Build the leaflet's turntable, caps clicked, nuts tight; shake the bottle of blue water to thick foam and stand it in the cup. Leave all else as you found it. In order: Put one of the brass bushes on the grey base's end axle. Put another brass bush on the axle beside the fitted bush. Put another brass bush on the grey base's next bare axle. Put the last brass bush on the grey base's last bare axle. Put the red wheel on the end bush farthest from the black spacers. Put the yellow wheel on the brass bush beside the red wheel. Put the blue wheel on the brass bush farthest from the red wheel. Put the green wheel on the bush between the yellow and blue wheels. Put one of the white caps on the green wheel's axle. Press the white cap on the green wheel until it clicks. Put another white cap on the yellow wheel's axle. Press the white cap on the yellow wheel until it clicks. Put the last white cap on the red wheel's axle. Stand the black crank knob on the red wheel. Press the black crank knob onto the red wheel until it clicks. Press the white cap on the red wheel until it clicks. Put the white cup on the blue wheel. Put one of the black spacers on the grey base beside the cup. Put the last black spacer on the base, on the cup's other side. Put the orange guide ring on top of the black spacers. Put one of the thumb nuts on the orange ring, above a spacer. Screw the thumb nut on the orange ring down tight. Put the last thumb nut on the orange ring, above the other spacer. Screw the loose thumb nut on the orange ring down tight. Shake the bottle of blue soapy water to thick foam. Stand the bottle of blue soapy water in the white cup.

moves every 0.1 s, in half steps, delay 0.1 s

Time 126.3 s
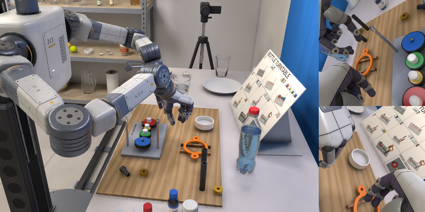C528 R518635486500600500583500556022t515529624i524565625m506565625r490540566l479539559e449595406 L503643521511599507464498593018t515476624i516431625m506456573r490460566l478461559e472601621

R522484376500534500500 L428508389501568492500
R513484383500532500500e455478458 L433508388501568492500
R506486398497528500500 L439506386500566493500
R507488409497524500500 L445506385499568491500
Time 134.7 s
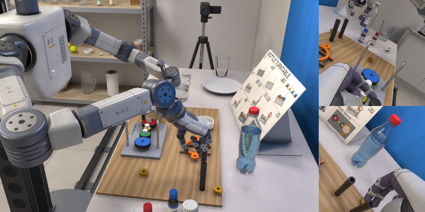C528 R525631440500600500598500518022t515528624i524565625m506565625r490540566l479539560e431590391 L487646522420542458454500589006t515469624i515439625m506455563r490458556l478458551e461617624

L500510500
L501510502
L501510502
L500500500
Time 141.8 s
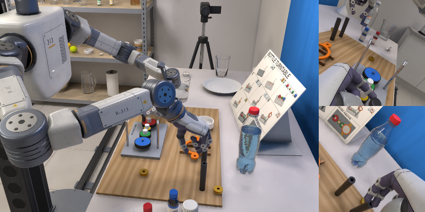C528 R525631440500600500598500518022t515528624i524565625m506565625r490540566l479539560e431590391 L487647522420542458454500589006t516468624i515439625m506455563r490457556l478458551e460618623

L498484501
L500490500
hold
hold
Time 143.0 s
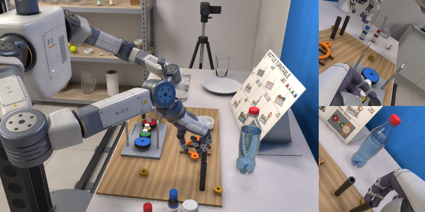C528 R525631440500600500598500518022t515528624i524565625m506565625r490540566l479539560e431590391 L487644523419542460454494588006t514468624i516438626m506455563r490457556l478458551e461616624

L501504502510500503500t504484495
L500506500
L499508498
L500510500
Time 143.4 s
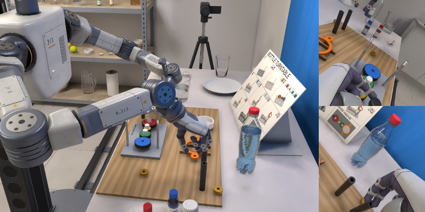C528 R525631440500600500598500518022t515528624i524565625m506565625r490540566l479539560e431590391 L487644523418543463454488588006t516468624i516438626m506455563r490457556l478458551e462615624

L500512500
L500510500
L500510500
L502510499
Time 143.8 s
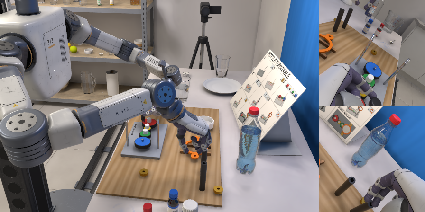C528 R525631440500600500598500518022t515528624i524565625m506565625r490540566l479539560e431590391 L487647523418543463454488588006t516468624i516438626m506455563r490457556l478458551e462616623

L500512500
L500498500
Lt498483494
L501498502
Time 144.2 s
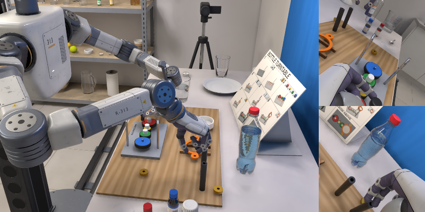C528 R525631440500600500598500518022t515528624i524565625m506565625r490540566l479539560e431590391 L487647523418543463454488588006t517468624i516438625m506455563r490457556l478458551e462616623

hold
hold
hold
hold
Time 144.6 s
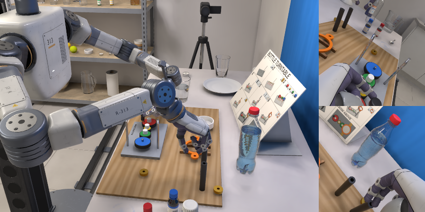C528 R525631440500600500598500518022t515528624i524565625m506565625r490540566l479539560e431590391 L487647523418543463454488588006t516468624i516438625m506455563r490457556l478458551e462616623

hold
L500496500
hold
L500498497
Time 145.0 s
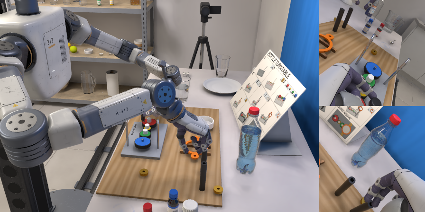C528 R525631440500600500598500518022t515528624i524565625m506565625r490540566l479539560e431590391 L487646523418543463454488588006t516468624i516438625m506455563r490457556l478458551e462616623

L500502497
L500506497
L500508500
L500510500
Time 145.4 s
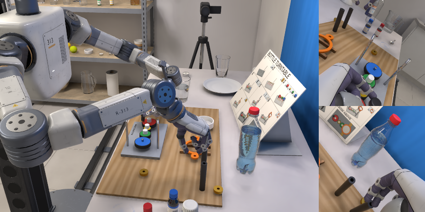C528 R525631440500600500598500518022t515528624i524565625m506565625r490540566l479539560e431590391 L487647522418543463454488588006t516468624i516438625m506455563r490457556l478458551e462616623

L500500500
hold
hold
hold
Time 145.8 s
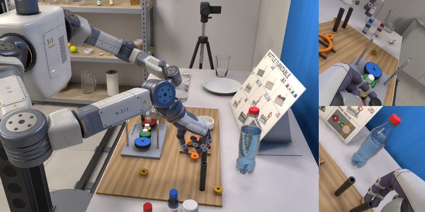C528 R525631440500600500598500518022t515528624i524565625m506565625r490540566l479539560e431590391 L487647522418543463454488588006t516468624i516438625m506455563r490457556l478458551e462616623

hold
hold
hold
L501498502
L501496502
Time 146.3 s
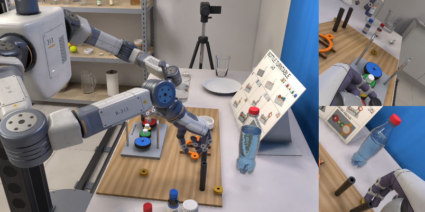C528 R525631440500600500598500518022t515528624i524565625m506565625r490540566l479539560e431590391 L487647522418543463454488588006t516468624i516438625m506455563r490457556l478458551e462616623

L501496504
L501498504
L501502504
L500506503
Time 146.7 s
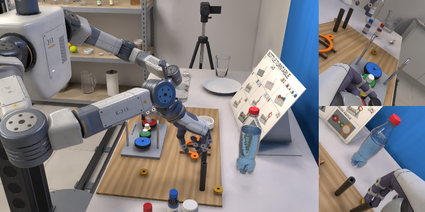C528 R525631440500600500598500518022t515528624i524565625m506565625r490540566l479539560e431590391 L487646523418543463454488588006t515468624i516438625m506455563r490457556l478458551e462616623

L500510500
L500510500
L500500500
Lt498484494
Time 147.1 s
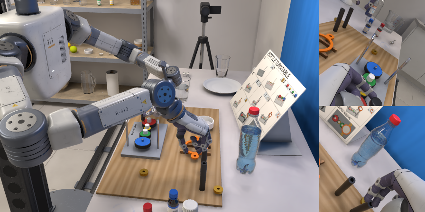C528 R525631440500600500598500518022t515528624i524565625m506565625r490540566l479539560e431590391 L487647523418543463454488588006t517468624i516438625m506455563r490457556l478458551e462616623

hold
hold
hold
hold
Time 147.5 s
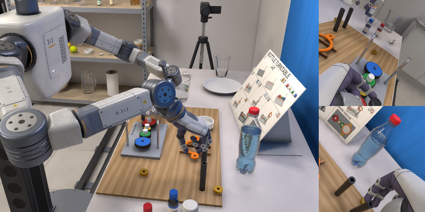C528 R525631440500600500598500518022t515528624i524565625m506565625r490540566l479539560e431590391 L487647523418543463454488588006t515468624i516438625m506455563r490457556l478458551e462616623

L500500500
L500498500
L500496500
L499496498
L498500497
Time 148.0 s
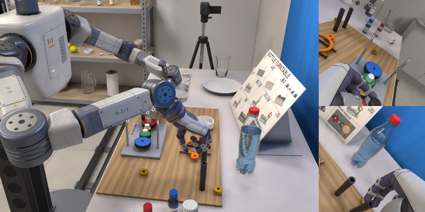C528 R525631440500600500598500518022t515528624i524565625m506565625r490540566l479539560e431590391 L487647523418543463454488588006t514468624i516438625m506455563r490457556l478458551e462616623

L498504497t503484495
L499506498
L500508500
L500510500
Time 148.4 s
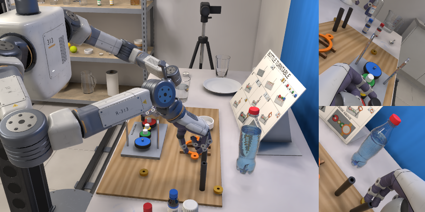C528 R525631440500600500598500518022t515528624i524565625m506565625r490540566l479539560e431590391 L487647523418543463454488588006t515468624i516438625m506455563r490457556l478458551e462616623

L500500500
hold
hold
hold
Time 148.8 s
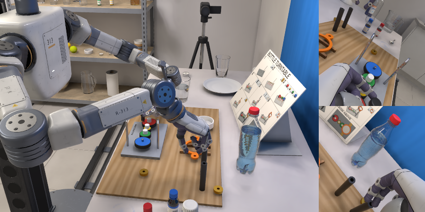C528 R525631440500600500598500518022t515528624i524565625m506565625r490540566l479539560e431590391 L487647523418543463454488588006t516468624i516439625m506455563r490457556l478458551e462616623

hold
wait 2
L500498500
L500496500
L503496500
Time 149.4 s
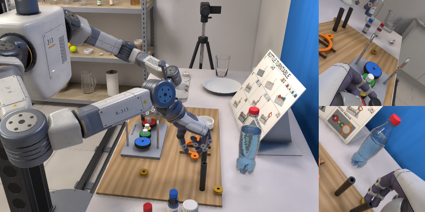C528 R525631440500600500598500518022t515528624i524565625m506565625r490540566l479539560e431590391 L487647523418543463454488588006t515468624i516439625m506455563r490457556l478458551e462616623

L506498501
L504502499
L504506499
L502508499
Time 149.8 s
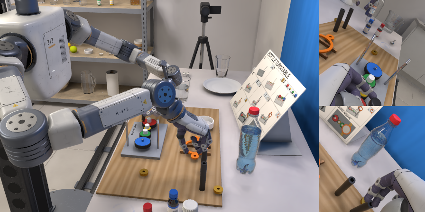C528 R525631440500600500598500518022t515528624i524565625m506565625r490540566l479539560e431590391 L488647523418543463454488588006t516468624i516439625m506455563r490457556l478458551e462616623

L500510500
L497508500
L500508500
hold
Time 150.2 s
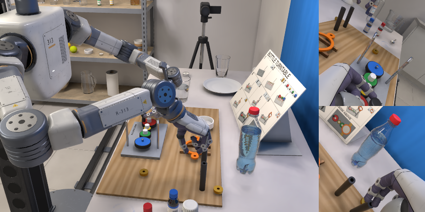C528 R525631440500600500598500518022t515528624i524565625m506565625r490540566l479539560e431590391 L488648523418543463454488588006t515468624i516439625m506455563r490457556l478458551e462617622

L500502500
hold
L500502500
hold
Lt500491498i501509497
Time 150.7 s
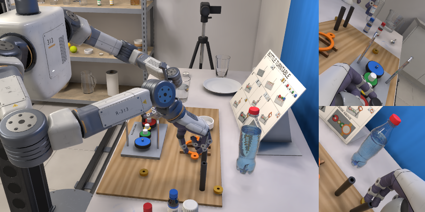C528 R525631440500600500598500518022t515528624i524565625m506565625r490540566l479539560e431590391 L488649523418543463454488588006t516468624i516439625m506455563r490457556l478458551e462617622

L500500500t500499500i500501500
L500498500t500502500i500498500
Lt500503500i500496500
L500490500502500496500t500505500i500494500m500500502r500501502l500501501
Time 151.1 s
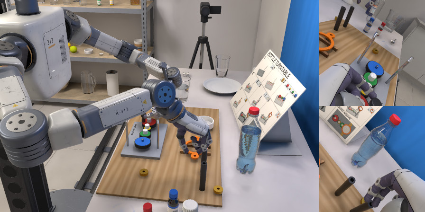C528 R525631440500600500598500518022t515528624i524565625m506565625r490540566l479539560e431590391 L488649523418543463454488588009t515471624i516437626m506455563r490457556l478458551e462617622

L499474498504502488500t500505500i500494500r500503503l500501503
L499464498509504474500t500503500m500502507r500503504
L496470498516508457500i500499500m500502508r500501506l501502506
L493480497521510443500m500501507r500500505l501500503
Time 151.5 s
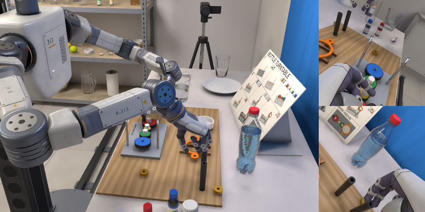C528 R525631440500600500598500518022t515528624i524565625m506565625r490540566l479539560e431590391 L488644523423554466454490588016t515475624i516431625m506457568r490460560l478460554e463614624

L492484496524510437500m500499504r500501503l500500503
L492484496524510437500m500499502r500500502l500500502
L490486497522510438500i499500500r500500502l500500502
L489488495521510436500m500500501e512464506
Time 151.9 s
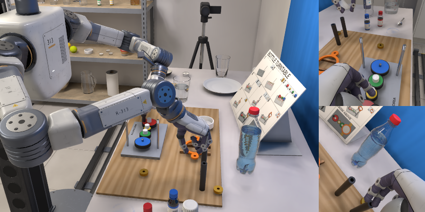C528 R525631440500600500598500518022t515528624i524565625m506565625r490540566l479539560e431590391 L487642523452586483457494590017t515475624i516431626m507457573r490460564l478460558e465606627

L487492495521510436500l501500501
L488498496518508443500r500500501
L490510497513506456500
L496512498509504471500
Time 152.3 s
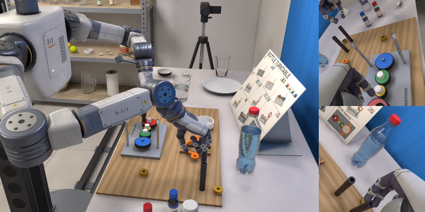C528 R525631440500600500598500518022t515528624i524565625m506565625r490540566l479539560e431589391 L486642523491600497462499592017t515475624i515431626m507457574r490460566l479460559e467600628

L499508498504502488500
L500504500
hold
hold
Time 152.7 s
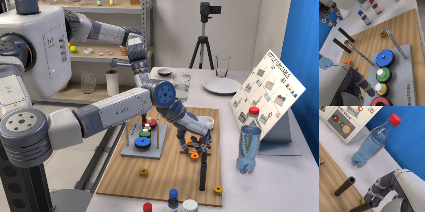C528 R525631440500600500598500518022t515528624i524565625m506565625r490540566l479539560e431589391 L486643522500600500463500593017t515475624i515431626m507457574r490460566l479460559e467601627

Li500501500
Lt500496499i501506499r500500499
Lt500499500i500501500r500499500
L497496510r500499500
L495494521r500500501
L492496527
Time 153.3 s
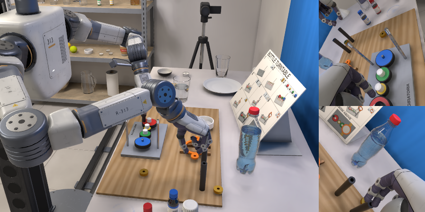C528 R525632440500600500598500518022t515528624i524565625m506565625r490540566l479539560e431589391 L486643523499600500463500593014t515474624i515433625m507457574r490459566l479460559e467601627

L492504527
L494514519
L497520507r500500499
L497522502
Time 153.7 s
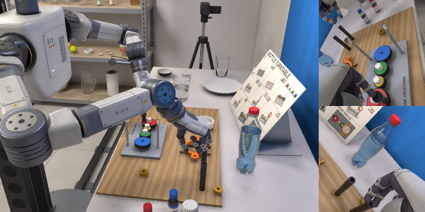C528 R525631440500600500598500518022t515528624i524565625m506565625r490540566l479539560e431589391 L484644528500600500463500593015t515475624i515432626m507457574r490460567l479460559e463600632

L495524503
L495530506
L499534508503500500500i499496501
L500532507i499495501
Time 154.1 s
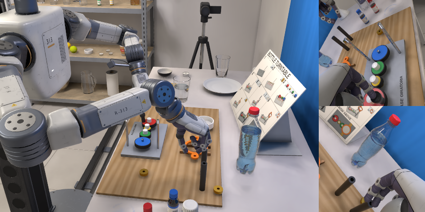C528 R525631440500600500598500518022t515528624i524565625m506565625r490540566l479539560e431589391 L483645528501600498463502593013t515475624i516436624m507457574r490460566l479460559e462601633

L500532507i499494502
Li499493502
Li499492503
hold
L500526507i499491503
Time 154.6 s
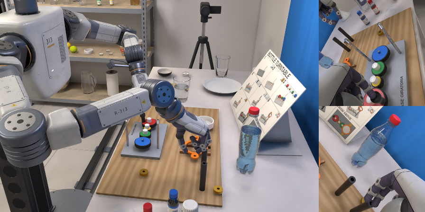C528 R525631440500600500598500518022t515528624i524565625m506565625r490540566l479539560e431589391 L483646528502600497464504593013t515474624i515436624m507457574r490460566l479460559e461601633

L501518504i499490503
L502506503i499490503
L506496501
L506490498
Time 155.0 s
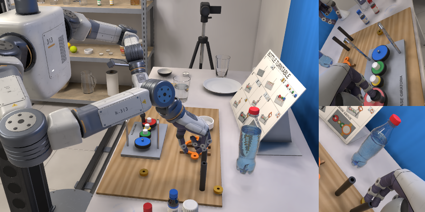C528 R525631440500600500598500518022t515528624i524565625m506565625r490540566l479539560e431590391 L483645528501600498463502593016t515474624i515431626m507457574r490460566l479460559e462601633

L506490498
L506490498i500501499
L516490498i500504499
L524494495i500506498
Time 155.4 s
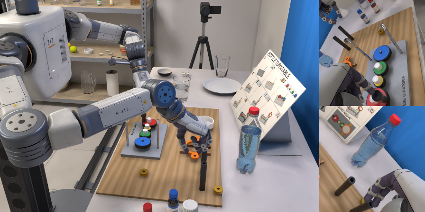C528 R525631440500600500598500518022t515528624i524565625m506565625r490540566l479539560e431589391 L485643528500600500463500593018t515475624i515427627m507457574r490460566l479460559e463600632

L528500495
L524514495
L512530496i500501500
L503540500e497510500
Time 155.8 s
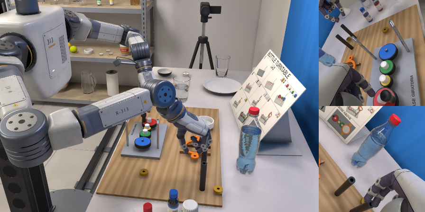C528 R525631440500600500598500518022t515528624i524565625m506565625r490540566l479539560e431589391 L490644527500600500463500593015t515475624i515432625m507457574r490460566l479460559e465600631

L500534500
L501526502
L500522503
L499526506
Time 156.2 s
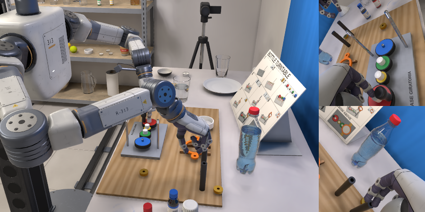C528 R525631440500600500598500518022t515528624i524565625m506565625r490540566l479539560e431590391 L490649527500600499463501593015t515475624i515433625m507457574r490460566l479460559e464602630

L499532508
L500534507
hold
L500532510i500498501
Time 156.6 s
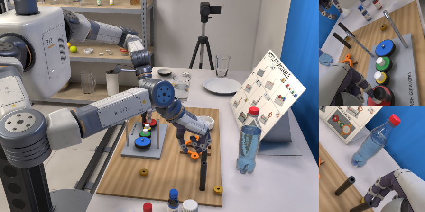C528 R525631440500600500598500518022t515528624i524565625m506565625r490540566l479539560e431590391 L490650526502600497464504593014t515474624i515434624m507457574r490460566l479460559e463603631

Li500497502
hold
hold
L499538513i499497502
L497544517
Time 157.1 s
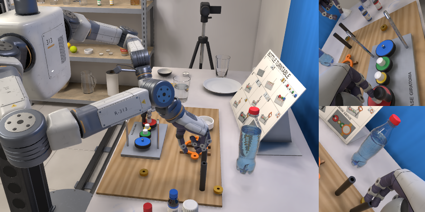C528 R525631440500600500598500518022t515528624i524565625m506565625r490540566l479539560e431590391 L490650527502600496464504593014t515474624i515433625m507457574r490460566l479460559e463603631

L498546518i499496502
hold
hold
Li500498501
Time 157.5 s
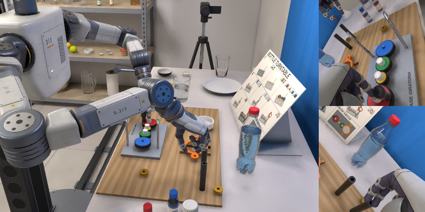C528 R524631440500600500598500518022t515528624i524565625m506565625r490540566l479539560e431590391 L489650527503600495464506593015t515474624i515431626m507457574r490460566l479460559e462602633

hold
L502548513
L503554515i500499501
L503556518
L503556518
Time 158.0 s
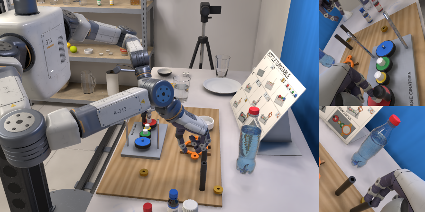C528 R524631440500600500598500518022t515528624i524565625m506565625r490540566l479539560e431590391 L490650527503600494464507593015t515474624i515432625m507457574r490460566l479460559e462603633

hold
hold
L506556515i500500501
L509556516
L507556517
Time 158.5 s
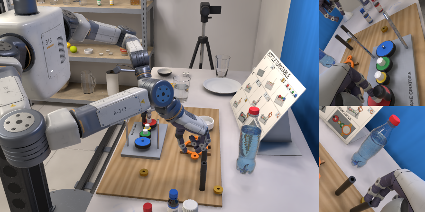C528 R524631440500600500598500518022t515528624i524565625m506565625r490540566l479539560e431590391 L490650527503600493464507593015t515474624i515431625m507457574r490460566l479460559e461603633

L503556522i499499501
L501556522
L498556518
L499556516i499501501
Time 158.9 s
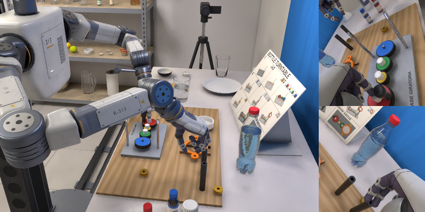C528 R524631440500600500598500518022t515528624i524565625m506565625r490540566l479539560e431590391 L490650527503600493465507593016t515474624i515430625m507457574r490460566l479460559e461602633

L501556512i499502501
L503556510i499503501
L505556511
L508556514
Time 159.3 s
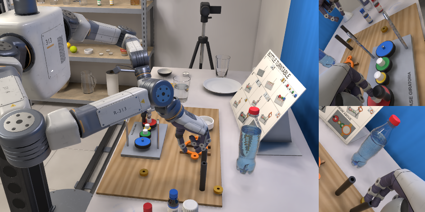C528 R524631440500600500598500518022t515528624i524565625m506565625r490540566l479539560e431590391 L489650527504600493464507593015t515474624i515432625m507457574r490460566l479460559e461603633

L508556519
L505556521
L502556520i500499502
L502556520
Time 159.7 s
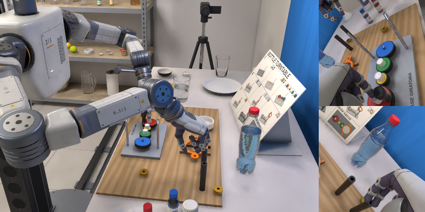C528 R524631439500600500598499518022t515528624i524565625m506565625r490540566l479539560e431590391 L490650527503600494465507593014t515474624i515433625m507457574r490460566l479460559e461603633

hold
hold
Li499500501
hold
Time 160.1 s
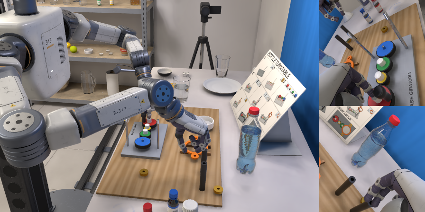C528 R524631440500600500598499518022t515528624i524565625m506565625r490540566l479539560e431590391 L490650527503600493464507593015t515474624i515432626m507457574r490460566l479460559e461603633

L503548515
L503530510
L503514505
L503498500i500501499
L502492499
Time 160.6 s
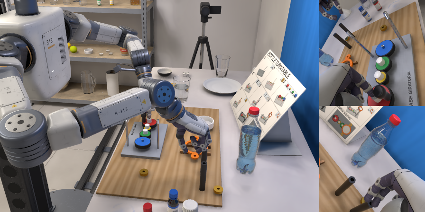C528 R525631440500600500598500518022t515528624i524565625m506565625r490540566l479539560e431590391 L489650527501600497464503593015t515474624i515431627m507457574r490460566l479460559e462602632

Li500502499
L499496498i500500499
hold
Li500499500
